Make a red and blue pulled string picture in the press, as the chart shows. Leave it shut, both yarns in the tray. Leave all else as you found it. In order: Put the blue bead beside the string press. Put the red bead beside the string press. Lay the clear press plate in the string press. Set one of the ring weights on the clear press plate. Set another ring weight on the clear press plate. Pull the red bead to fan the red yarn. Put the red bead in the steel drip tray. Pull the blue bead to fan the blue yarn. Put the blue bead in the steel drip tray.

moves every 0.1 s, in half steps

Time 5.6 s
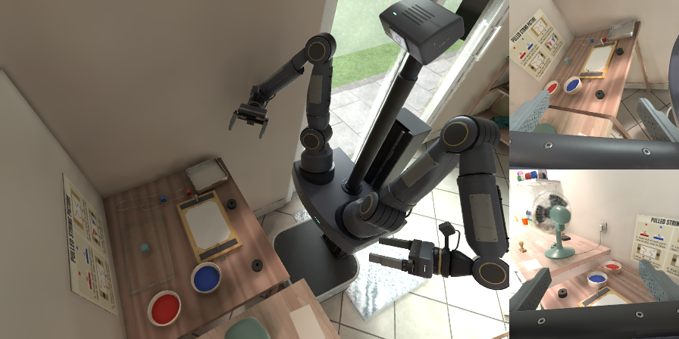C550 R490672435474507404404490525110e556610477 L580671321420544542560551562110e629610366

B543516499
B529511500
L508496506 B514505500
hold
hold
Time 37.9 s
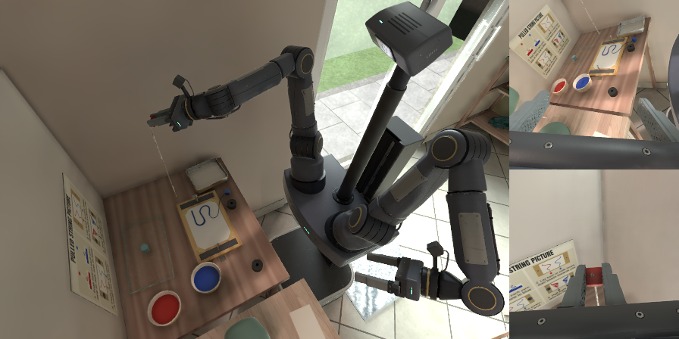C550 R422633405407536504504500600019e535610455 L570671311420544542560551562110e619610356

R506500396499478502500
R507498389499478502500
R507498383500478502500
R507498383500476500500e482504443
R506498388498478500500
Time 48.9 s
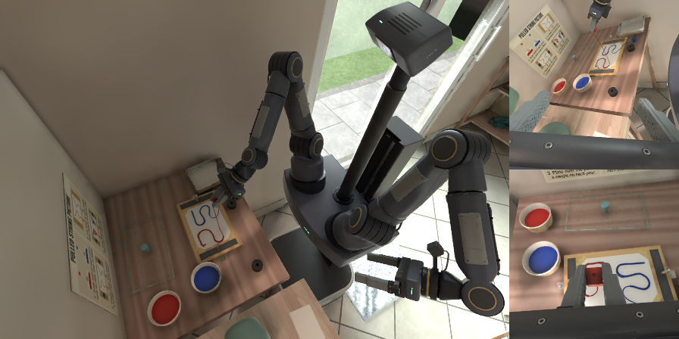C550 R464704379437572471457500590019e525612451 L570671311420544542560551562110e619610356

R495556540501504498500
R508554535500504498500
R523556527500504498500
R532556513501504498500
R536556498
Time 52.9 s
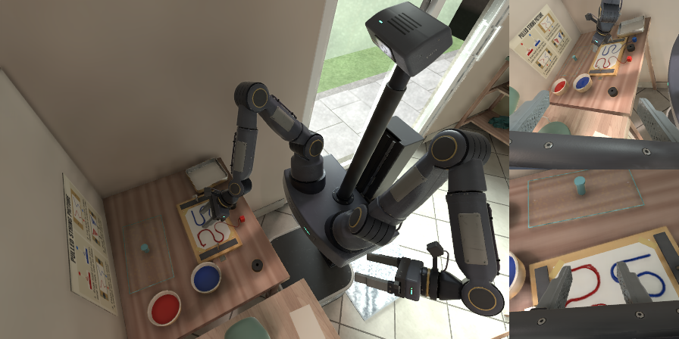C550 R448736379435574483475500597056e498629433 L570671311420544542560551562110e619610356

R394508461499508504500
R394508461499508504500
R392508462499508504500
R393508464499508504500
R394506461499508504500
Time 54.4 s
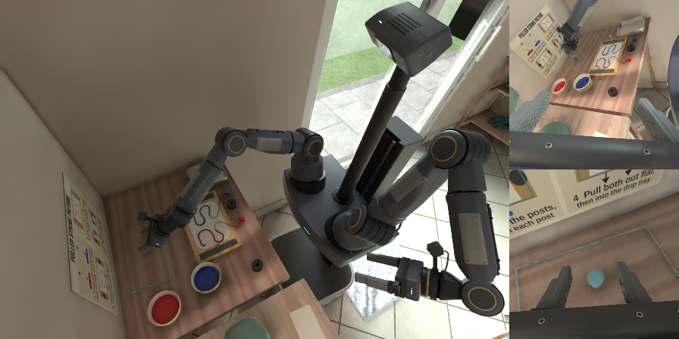C550 R394740359428569492489500599056e481661415 L570671311420544542560551562110e619610356

R496506501
R490516500
R481534498
R477548499
R484556500
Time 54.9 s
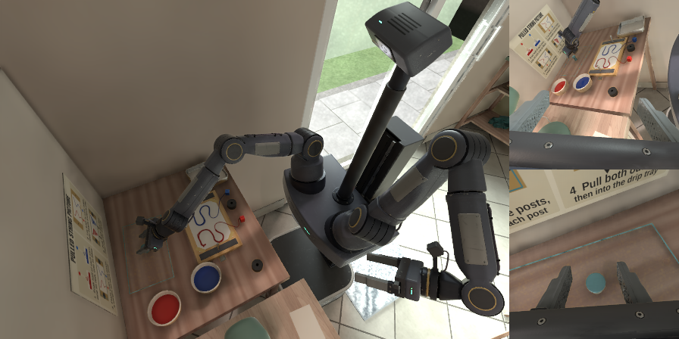C550 R390748358429570492489500599056e479668413 L570671311420544542560551562110e619610356

R492552500
R498540500
R500528502
R502512501
hold
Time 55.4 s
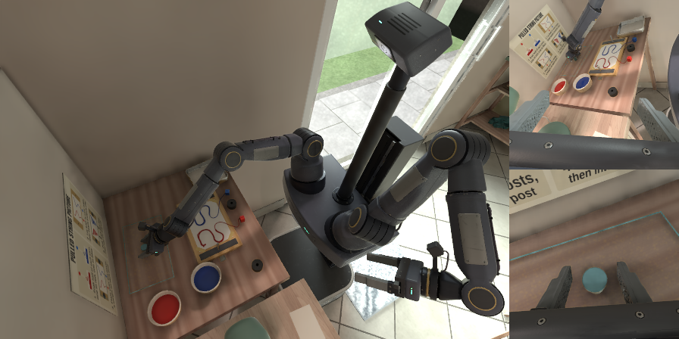C550 R389756358428569492489500599056e478675411 L570671311420544542560551562110e619610356

hold
R500498502500500498500
hold
hold
R502498501500500500460
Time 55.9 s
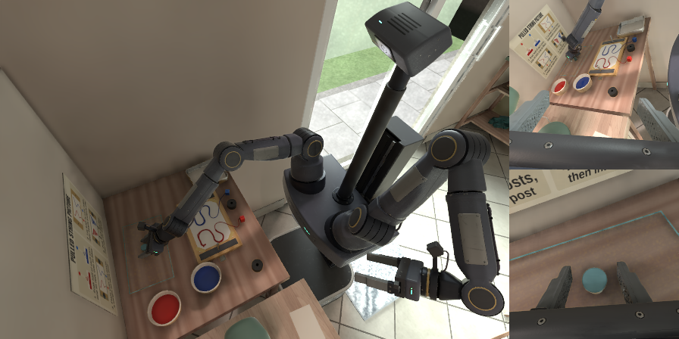C550 R389757358429570492489500599056e478676411 L570671311420544542560551562110e619610356

R502498501498500500460
R502498501498500500460
hold
R500498502500500502460
R500498502500500502467
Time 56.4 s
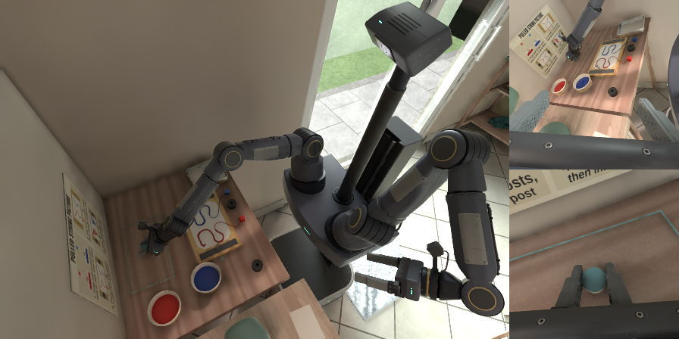C550 R389757358429569491489501599027e478675412 L570671311420544542560551562110e619610356

hold
hold
hold
hold
hold
hold
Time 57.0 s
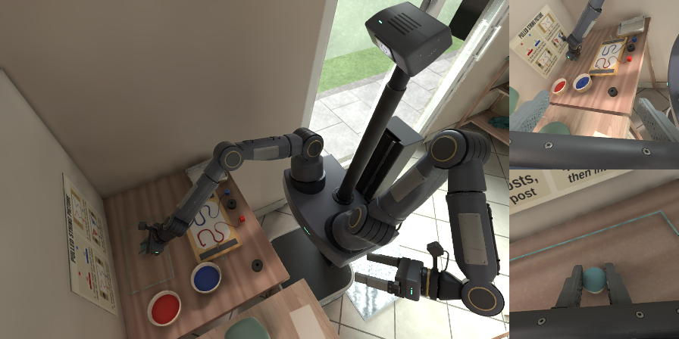C550 R389757358429569491488501599027e478675411 L570671311420544542560551562110e619610356

R502488501
R502472501
R500444502
R502422501500500500500
R512404505
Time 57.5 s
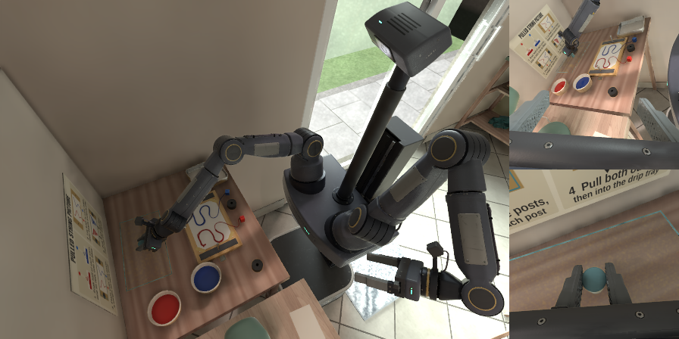C550 R390746358429570492488500599027e479670413 L570671311420544542560551562110e619610356

R523400511500498500500
R549424525e526410531
R577460539500496500500e534406531
R595484547500496500500
R598494549500496500500
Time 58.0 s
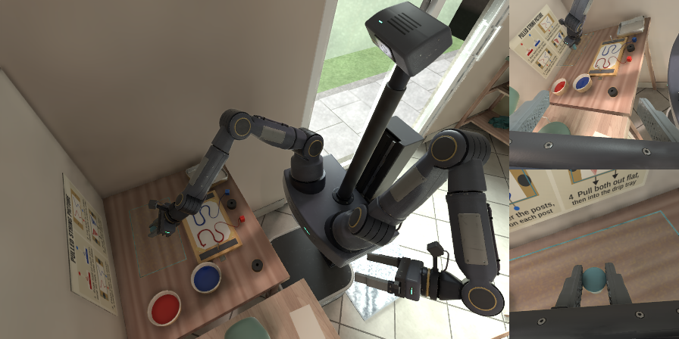C550 R406732366429569489485500599027e486647422 L570671311420544542560551562110e619610356

R598500549
R598502551500496500500
R600502550
R600502550500496500500
R598502551502496500500
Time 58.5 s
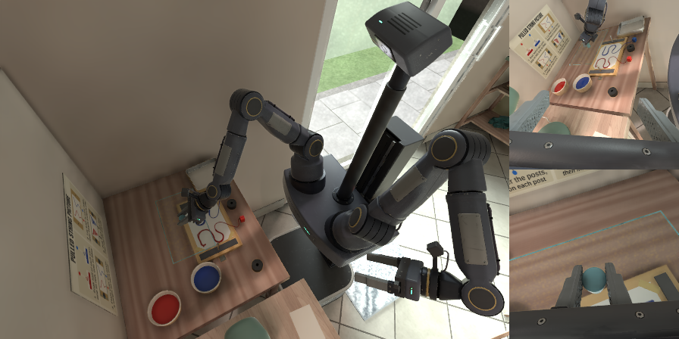C550 R431733378429569487482500598027e495633430 L570671311420544542560551562110e619610356

R596504549501496498500
R589506545500496498500
R575510538
R549518523
R523522509
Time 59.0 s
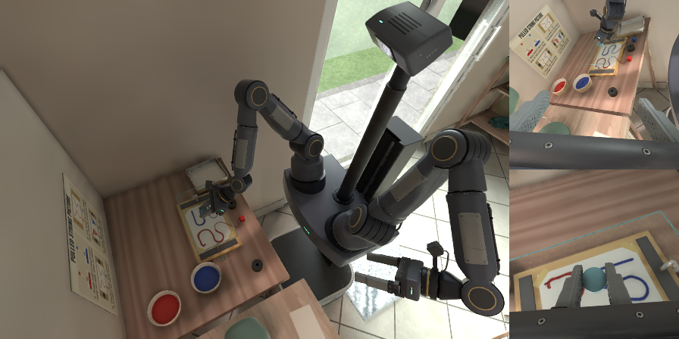C550 R448736387430570485480500598027e499628436 L570671311420544542560551562110e619610356

R505516503
hold
hold
hold
R500502500
R500508500500498502500
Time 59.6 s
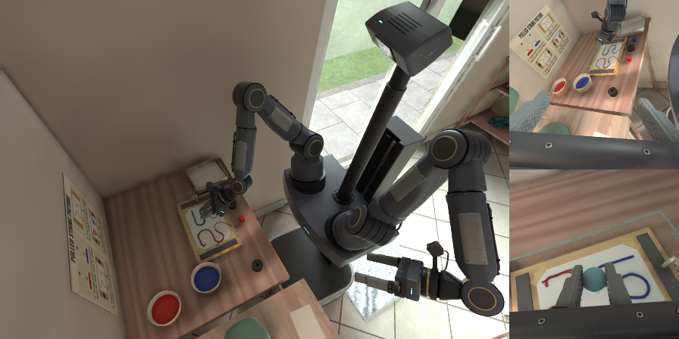C550 R448738387430570486480500598027e497630436 L570671311420544542560551562110e619610356

R500516500
R502522501
R502528501
R502534501
R502538501
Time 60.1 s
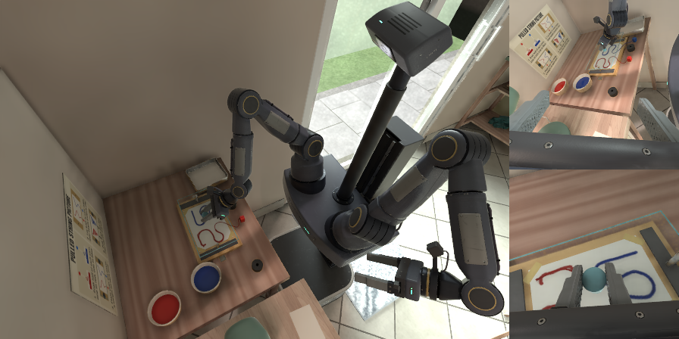C550 R448745387430570485479500598027e492636433 L570671311420544542560551562110e619610356

R502536501
R502528501
R502518501500500500529
R502508501
R502502501
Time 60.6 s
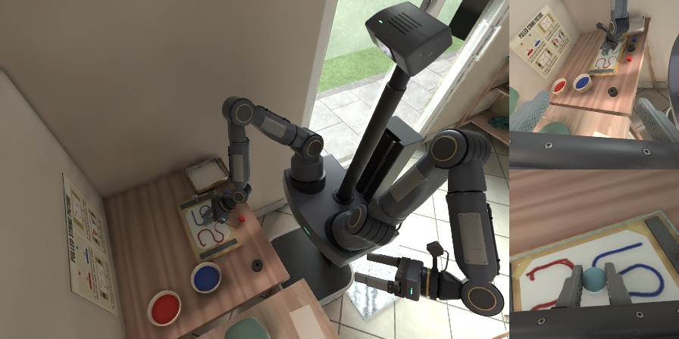C550 R448752387430569485479500598027e488641431 L570671311420544542560551562110e619610356

hold
hold
hold
hold
hold
R502488501
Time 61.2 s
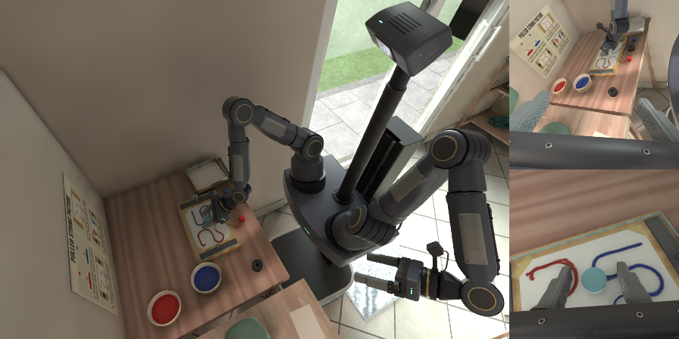C550 R448752387430569485479500598056e488641431 L570671311420544542560551562110e619610356

R502474501
R502450501
R508432506
R528428524501500498500
R551438541501500496510
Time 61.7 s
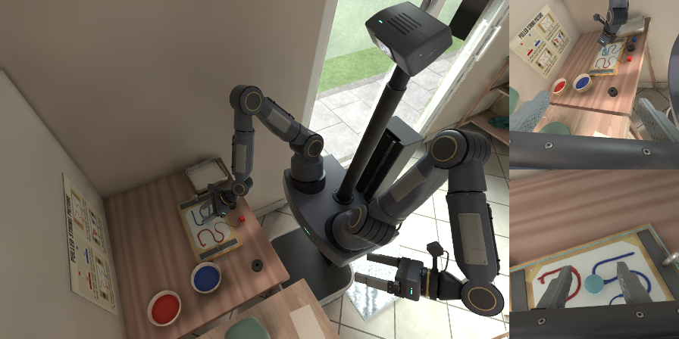C550 R450739389430570485479500598056e496631436 L570671311420544542560551562110e619610356

R569468558501500494500
R577498566500500492500
R578514570502500491500
R580518569503500493500
R572516563501502494500
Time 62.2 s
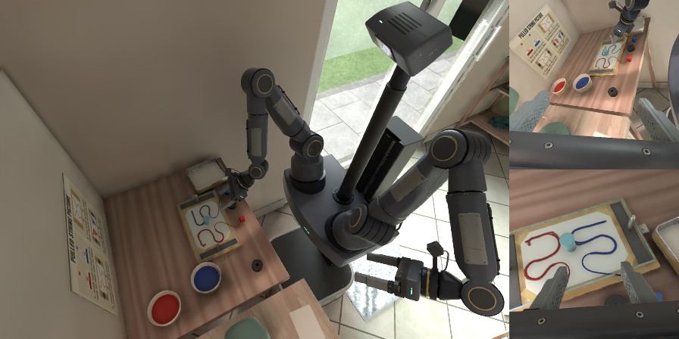C550 R469737405434574486479500598066e504624447 L570671311420544542560551562110e619610356

R564514555501502494500
R546510538
R528506524
R513502511
R505500505
